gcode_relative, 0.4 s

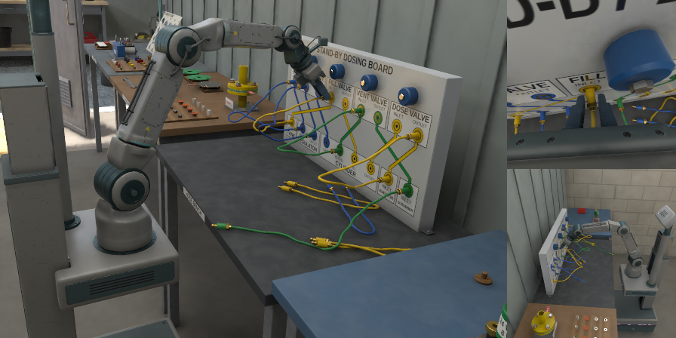R 718 68 255, 63 -9 -77, -14 -99 0, 21. Base. Camera -189 -1175 604, 44 82 -37, 89 -46 4

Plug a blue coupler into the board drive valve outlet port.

G91 G1 X-13.5 Y0.2 Z11.9 A0.0 B0.0 C2.0 S29.6
M100 (base) -0.4 0.0 0.0
